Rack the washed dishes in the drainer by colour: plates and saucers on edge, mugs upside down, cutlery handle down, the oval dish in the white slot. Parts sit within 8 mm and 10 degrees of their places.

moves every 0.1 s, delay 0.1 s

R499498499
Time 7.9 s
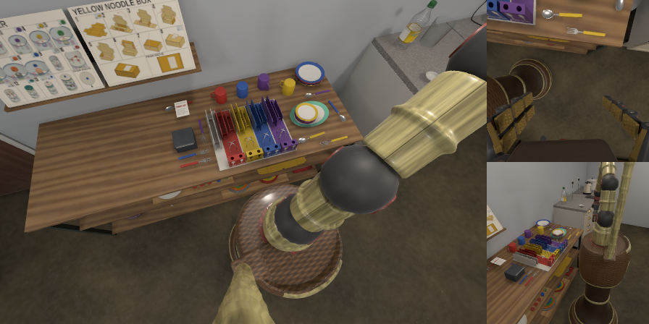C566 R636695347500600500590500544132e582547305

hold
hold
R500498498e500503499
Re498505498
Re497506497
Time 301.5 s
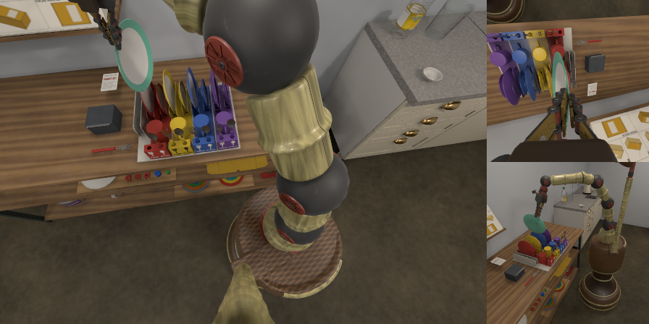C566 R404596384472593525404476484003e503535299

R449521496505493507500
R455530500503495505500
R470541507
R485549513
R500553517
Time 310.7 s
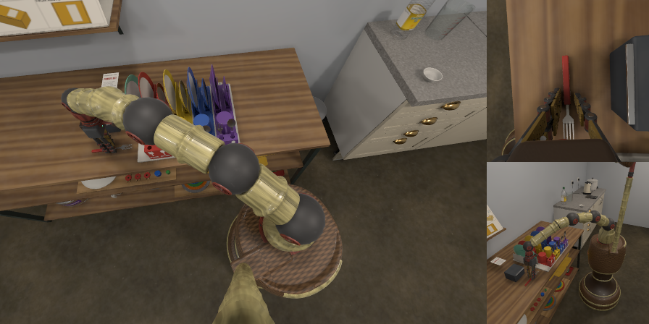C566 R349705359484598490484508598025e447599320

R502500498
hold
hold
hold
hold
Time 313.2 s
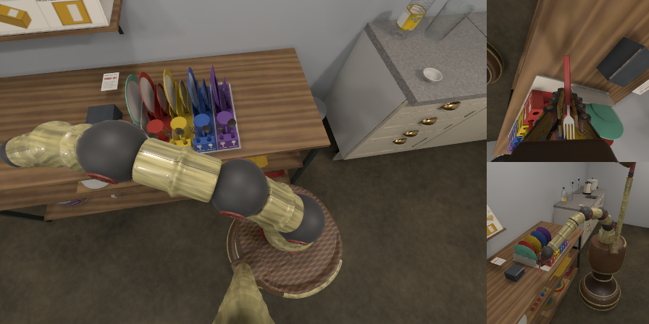C566 R370677348525578557431473567013e447580291

R523482496513489490500
R522482496513489490500
R522482496512489490500
R522482497512488490500
R522482497512488490500
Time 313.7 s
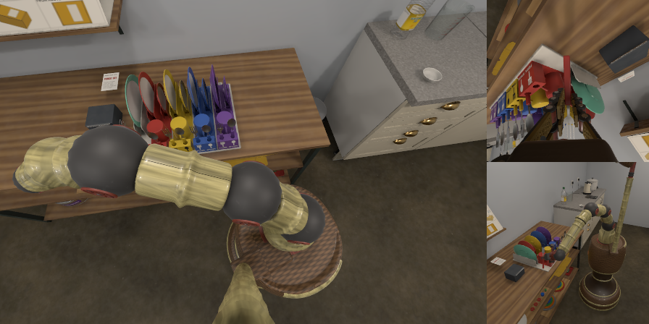C566 R382668347522556580413475542013e454570282

R522482496512488490500
R522483496512488491500
R522482496511488491500
R523484497511488491500
R523484497511487490500
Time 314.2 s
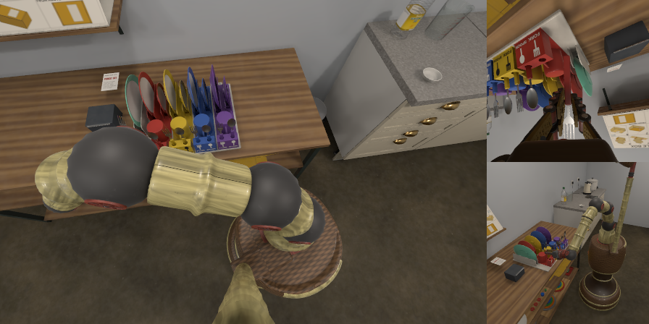C566 R392660346510536593403483517013e462563277

R525489498511487490500
R525494498511488490500
R520506499509489491500
R512514499508491493500
R506512500505495496500
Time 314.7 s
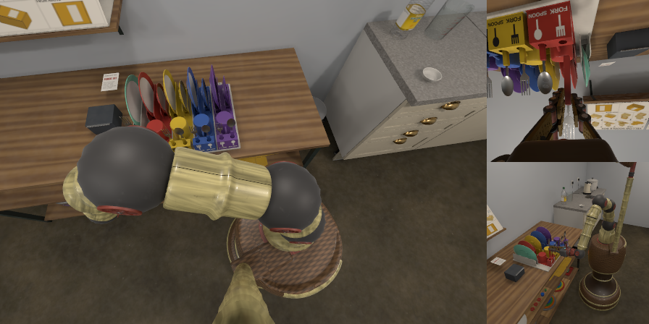C566 R402661345494519598400498495013e466562275

R502504499502498498500
hold
hold
R502498500
hold
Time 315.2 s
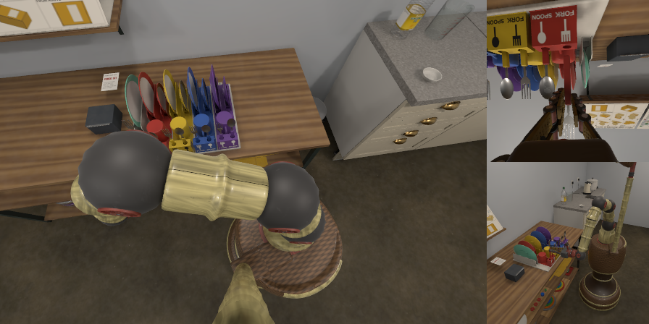C566 R402662345493517598400500493013e465563275

R501499500
R501499500
hold
R502498500
R502498500
hold
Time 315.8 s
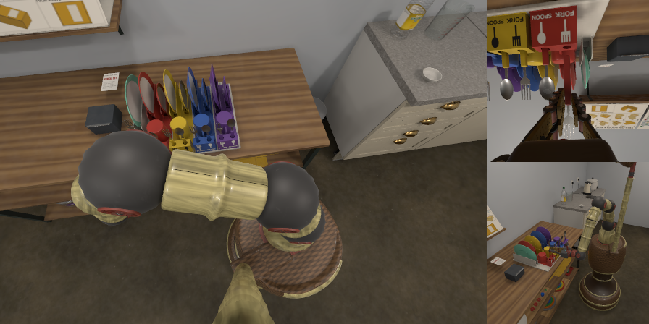C566 R402662345493517598400500493013e465563275

R500500501499501500500
R499505502498502499500
R498507503
R499505501
R501504500
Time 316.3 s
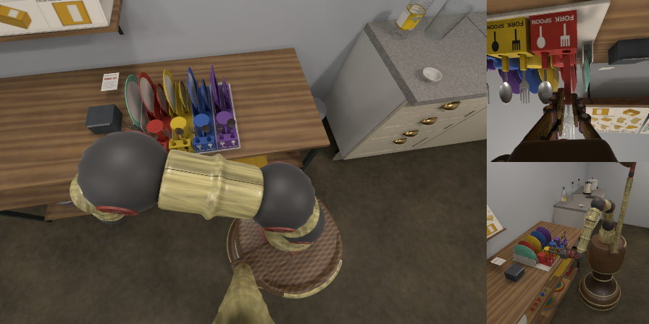C566 R401665346495519598400501495013e463564275

R502505499
R502512500
R501522500
R501529499
R501531499
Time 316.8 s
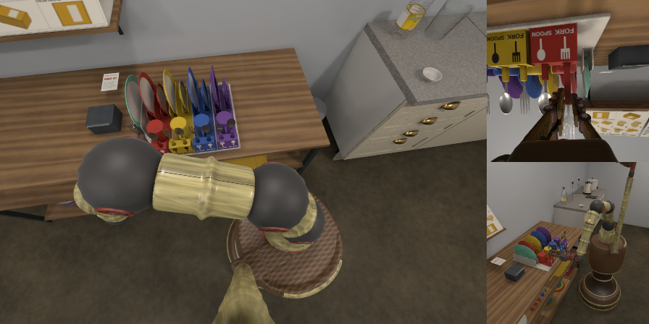C566 R401673346495519598400501495013e460568276

R502526499
R502520499
R502511499
R502504499499500500500
hold
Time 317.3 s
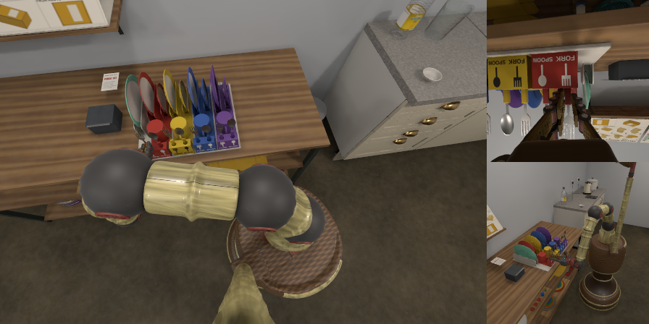C566 R402684346495519598400501495013e454578276

hold
R501499500500500500513
hold
hold
hold
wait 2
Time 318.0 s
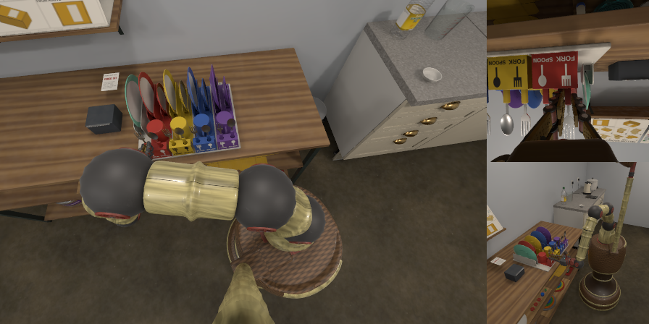C566 R401684346495519598400501495014e454578276

hold
hold
R502496493
R503492481
R503481472
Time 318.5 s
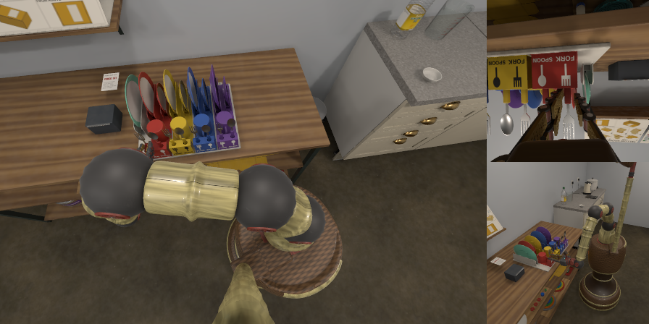C566 R402683344495519598400501495026e455577274

R503468473
R501454480
R501446487
R501454492
R502475497
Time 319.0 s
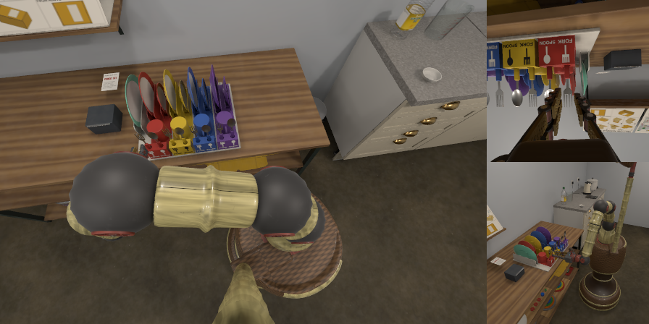C566 R402664334495520598400501494026e465562269

R501492499501500500500
hold
hold
R502484483500500500540
R503469466500500500540
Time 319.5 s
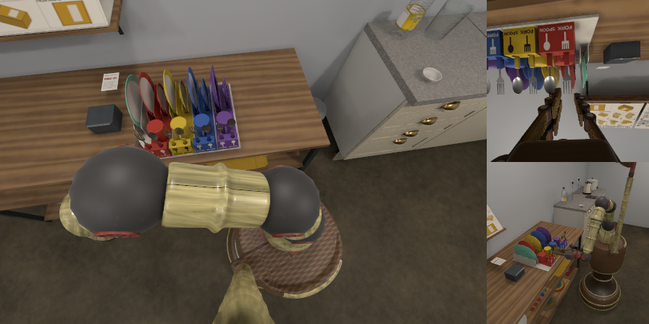C566 R402661333495519598400501494026e467561267

R503459455500500501540
R504463458500500501540e518487482
R502476473500501500540
R502490490500501499540
R500497500500501500540
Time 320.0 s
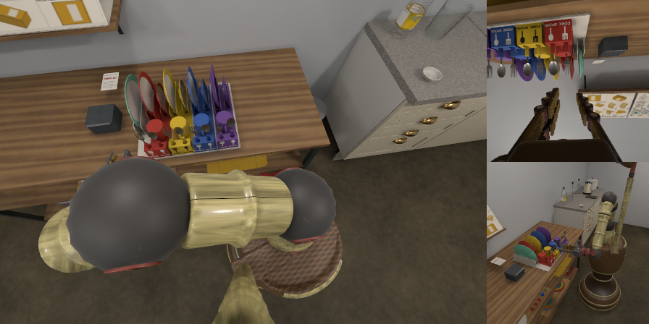C566 R403645316495519598400501494044e474553261

R501498501500500500540
R502498499501500500540
R502497498501500500540
R501498499500500501540
R501498500500500501540
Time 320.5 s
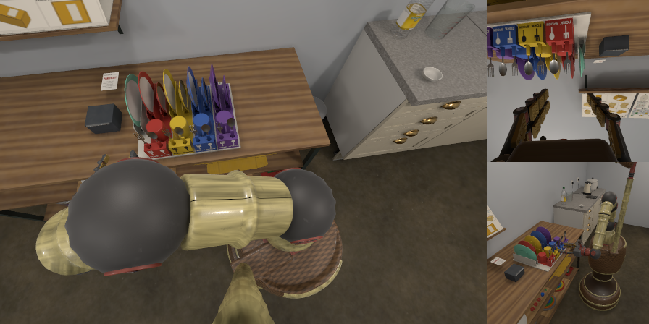C566 R403645316495519598400501495088e475553261

R502498500500500500540
hold
hold
hold
hold
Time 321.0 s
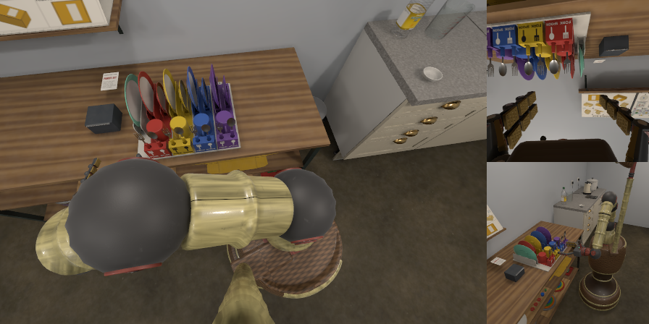C566 R403645316495519598400501495127e475553261

R501498499
hold
hold
hold
hold
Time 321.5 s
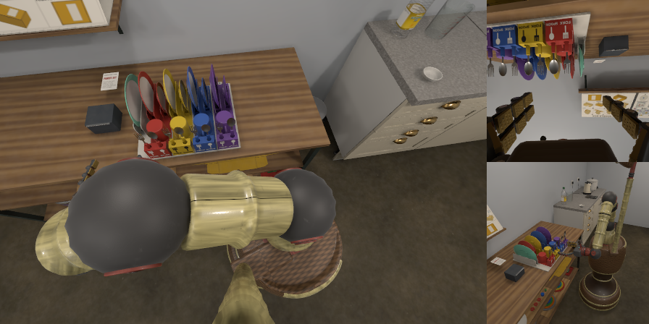C566 R403645316495519598400501495132e475553261

hold
hold
hold
hold
hold
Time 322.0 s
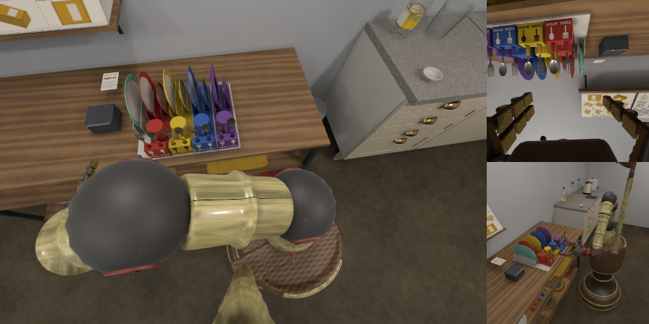C566 R403645316495519598400501495132e475553260

done
